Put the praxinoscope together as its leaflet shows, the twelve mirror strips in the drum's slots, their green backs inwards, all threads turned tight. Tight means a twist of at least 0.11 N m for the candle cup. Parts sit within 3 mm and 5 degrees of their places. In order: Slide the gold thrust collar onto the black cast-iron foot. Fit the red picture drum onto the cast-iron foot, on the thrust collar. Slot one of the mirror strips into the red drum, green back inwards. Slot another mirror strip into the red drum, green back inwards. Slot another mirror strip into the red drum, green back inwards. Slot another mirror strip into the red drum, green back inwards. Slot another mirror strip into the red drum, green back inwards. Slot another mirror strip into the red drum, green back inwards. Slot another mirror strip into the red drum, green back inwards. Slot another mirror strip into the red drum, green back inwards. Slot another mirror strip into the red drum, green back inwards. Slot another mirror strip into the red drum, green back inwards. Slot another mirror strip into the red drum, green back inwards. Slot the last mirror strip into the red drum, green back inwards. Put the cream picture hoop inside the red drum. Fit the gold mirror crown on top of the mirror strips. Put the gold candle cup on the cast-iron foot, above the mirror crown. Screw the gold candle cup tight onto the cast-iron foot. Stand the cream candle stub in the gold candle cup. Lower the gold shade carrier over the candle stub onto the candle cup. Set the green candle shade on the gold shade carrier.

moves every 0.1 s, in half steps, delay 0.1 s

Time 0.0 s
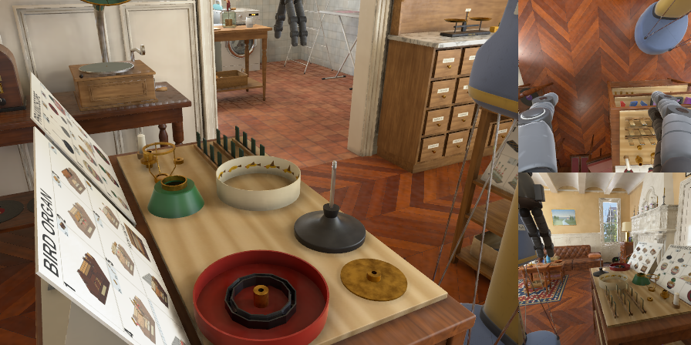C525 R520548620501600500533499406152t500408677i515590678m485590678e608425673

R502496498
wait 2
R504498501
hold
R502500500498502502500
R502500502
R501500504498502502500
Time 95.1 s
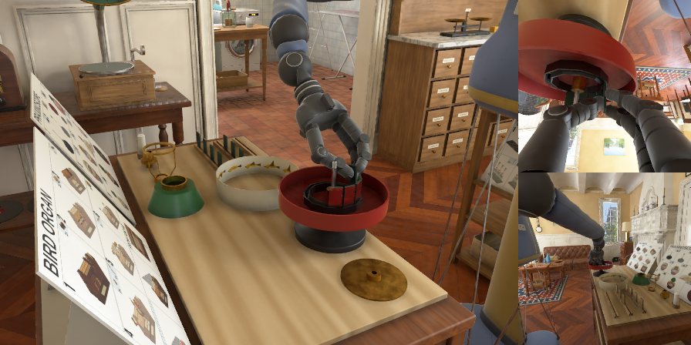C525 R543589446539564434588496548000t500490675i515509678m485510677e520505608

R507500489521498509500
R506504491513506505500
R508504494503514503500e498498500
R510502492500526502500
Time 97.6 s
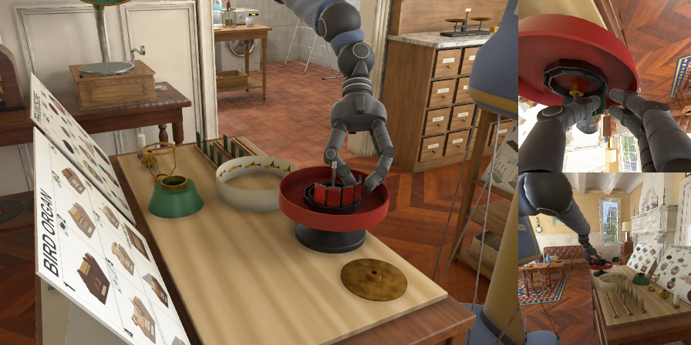C525 R546591438497573432599495490016t500481676i515519678m485519678e517506599

hold
R502490498
R502476498t500499501
R502454500
R501430504
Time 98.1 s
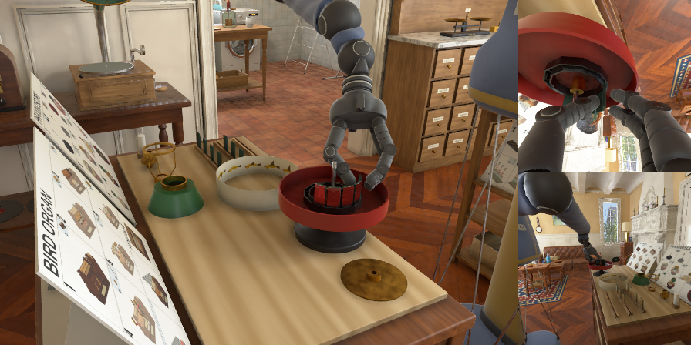C525 R546588438497573432599495490017t500480677i515519678m485519678e517503599

R486432524500496500500e509456541
R465454554500492502500e525468579
R447484578500488502500e538490605
R439504589500486500500e545508611
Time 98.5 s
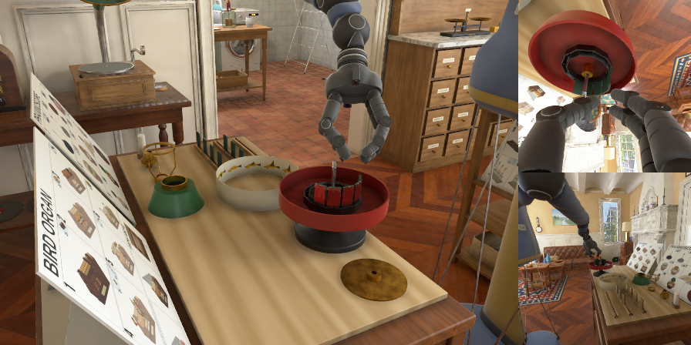C525 R538576448499573431600497495017t500479677i515519678m485519678e521496613

R439514589500486500500e547514601
R439518587500486500500e547510591
R442520585502486502500e543504582
R440516585502486502500e541504573
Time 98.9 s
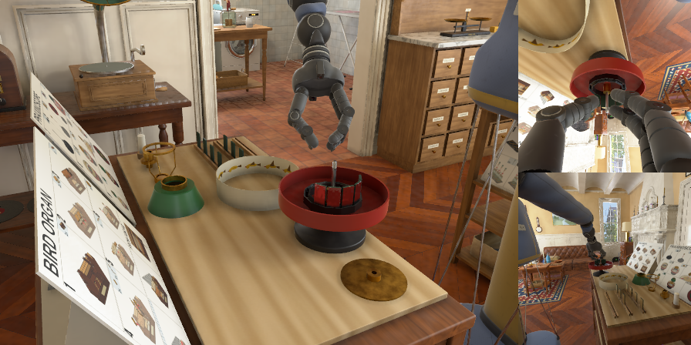C525 R527580465506573431600496504017t500479677i515519678m485519678e531497633

R441516587500488500500e542506569
R439516589500488500500e540504560
R439516589502486502500e535498547
R439518587502486502500e528496539
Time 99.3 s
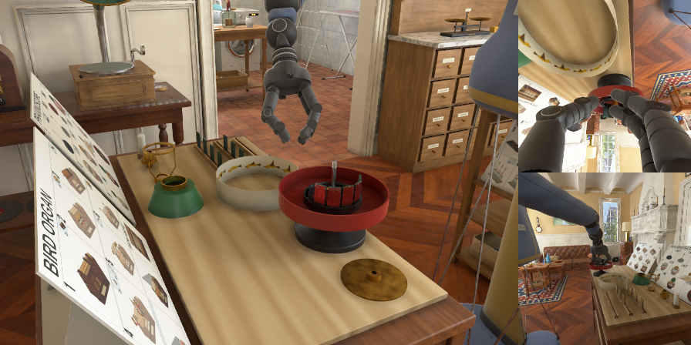C525 R513584485512572432599497514017t500479677i515519678m485519678e540498646

R440516585502488502500
R442516585502488502500
R441516587502488500500
R441516587502486500500
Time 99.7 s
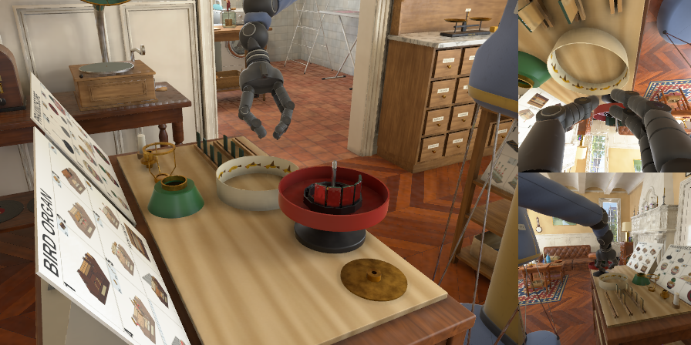C525 R500588504517573434597499524017t500479677i515519678m485519678e545497652

R441516587502486502500e507490504
R439516587502488502500e502490500
R440514585502488502500e495488495
R442516585502486500500
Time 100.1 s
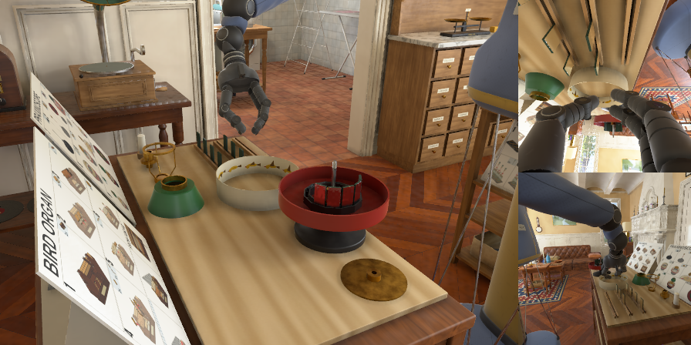C525 R485592526524573436594500534017t500479677i515519678m485519678e546495653

R442518585502486500500
R442522583502488502500
R452532565502490502500
R473554537
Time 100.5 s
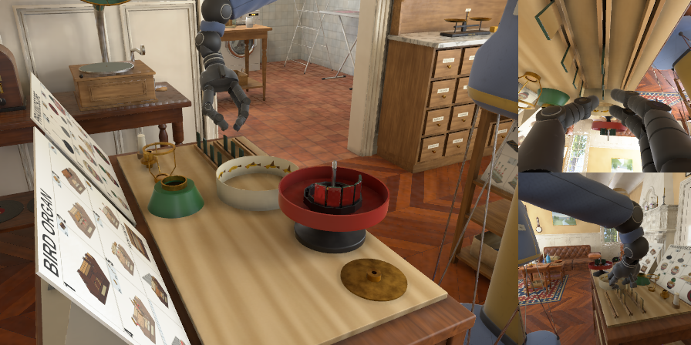C525 R474597542528573437591501542017t500479677i515519678m485519678e543494649

R491560512504498501500
R502550502
R502526498
R504510499
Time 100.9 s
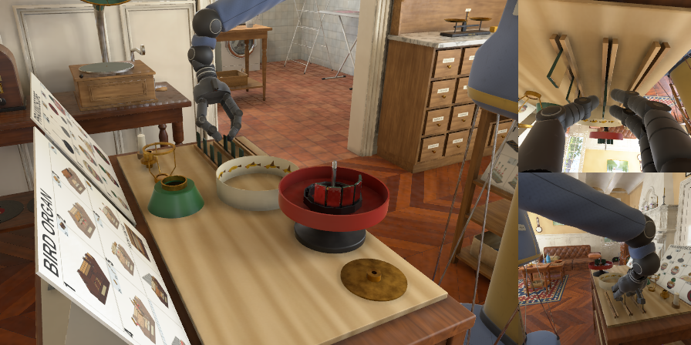C525 R471608546530573439590500544017t500479677i515519678m485519678e540498646

hold
hold
hold
hold
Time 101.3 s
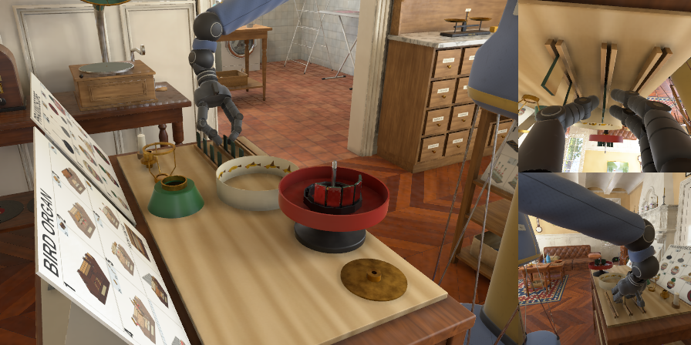C525 R471609546529574439590500544017t500479677i515519678m485519678e540498646

hold
Rt500505500i500495500m500497501
Rt500506500i500494500m500496501
Rt500506499m500496500
Rt500506500i500494500m500494500
Rt500505500i500494500m500494500
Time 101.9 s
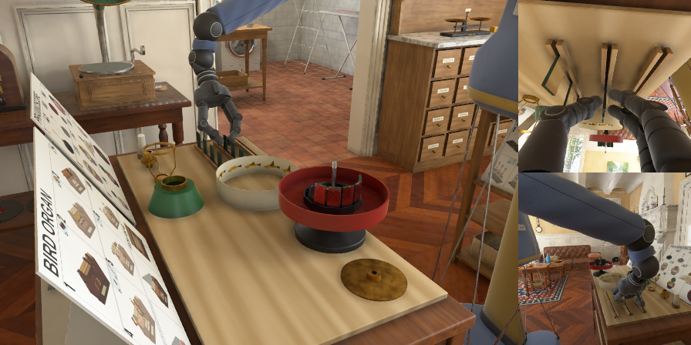C525 R471609546529574439590500544007t500485677i515514678m485516678e540498646

Rt500505500i500494500m500495500
Rt500501499i500498499m500499499
Rt500512494i500490495m500491496
Rt500523488i500482491m500482492
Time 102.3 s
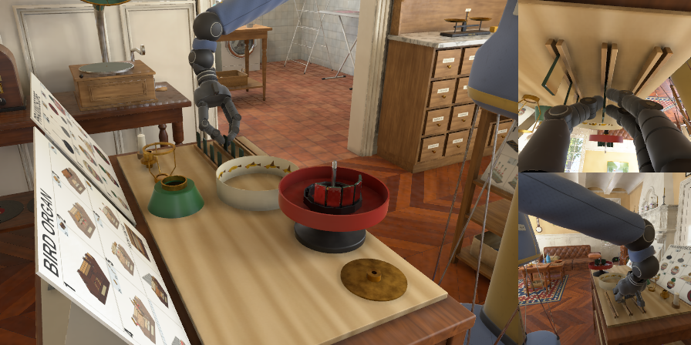C525 R471609546529574439590500544001t500488677i515511679m485512678e540498646

Rt500530482i500475487m500476488
R502494498
R502482498e497490493
R502464498
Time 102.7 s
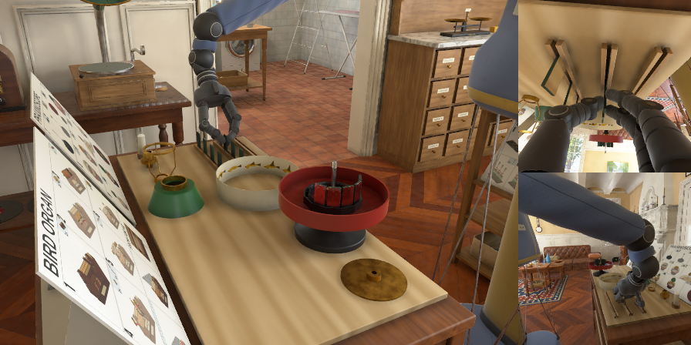C525 R471608546529574439590500544000t500490676i515510678m485510678e540497646

R503440495t500528484
R510424490
R526422467498498500500
R544434442497498497500
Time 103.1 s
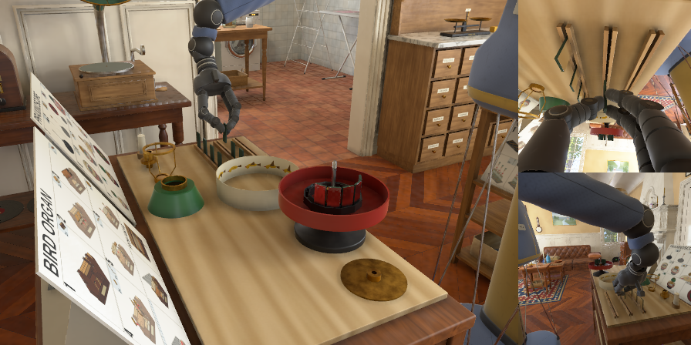C525 R473594542529573438590501544000t500490676i515510678m485510678e543492649

R556456425497498495500
R562474416495500497500e500504498
R565484412495500497500e496508499
R567484413495500497500
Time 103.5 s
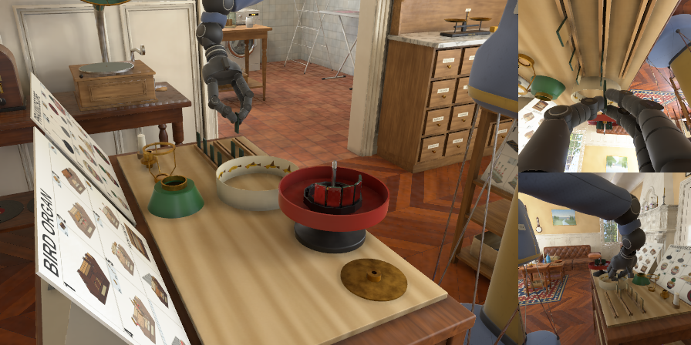C525 R484588527531571437590500544000t500490676i515510678m485510678e543492650

R567486413495500497500
R565484412495500497500
R565486410495500497500
R565486410495500497500e484514478
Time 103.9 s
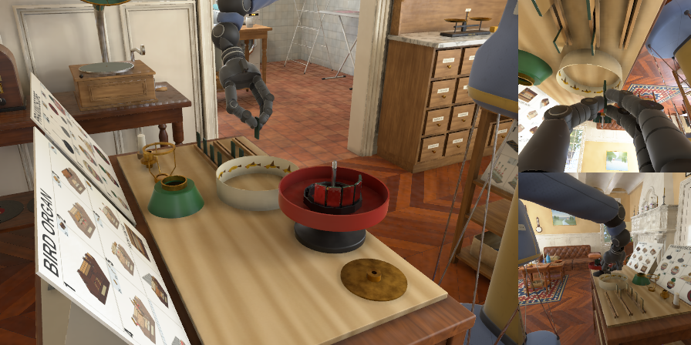C525 R498585509533569435590499544000t500490676i515510678m485510678e541495647

R565486410495498497500e479512473
R565486412495500497500e479516475
R565488412495500497500e478520470
R565486412492500498500e478518470
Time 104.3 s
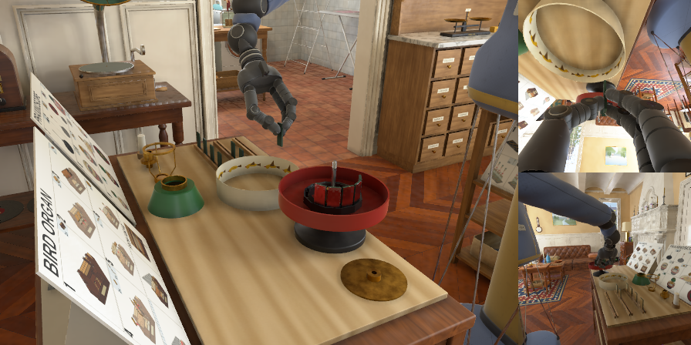C525 R512583490534566434589498545000t500490676i515510678m485510678e536498641

R565486410492500498500e475518466
R565486412495500497500e472518459
R567486413495500497500e471518457
R565488410495500497500e472520451
